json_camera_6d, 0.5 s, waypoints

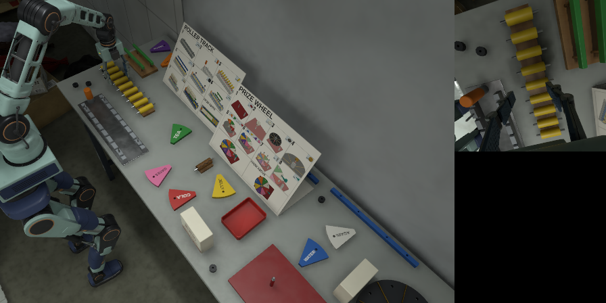R -490 -337 1653, -1 60 80, 78 -49 38, 76. Base. Camera 1223, 1 -59 -80
{"arm": {"position": [-0.490, -0.337, 1.653], "rotation": [-0.620, -0.633, 0.464, 0.784, -0.489, 0.381], "gripper": 0.076}, "base": [0.000, 0.000, 0.000]}

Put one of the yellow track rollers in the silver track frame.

{"arm": {"position": [-0.472, -0.337, 1.673], "rotation": [-0.628, -0.629, 0.458, 0.778, -0.504, 0.375], "gripper": 0.076}, "base": [0.000, 0.000, 0.000]}
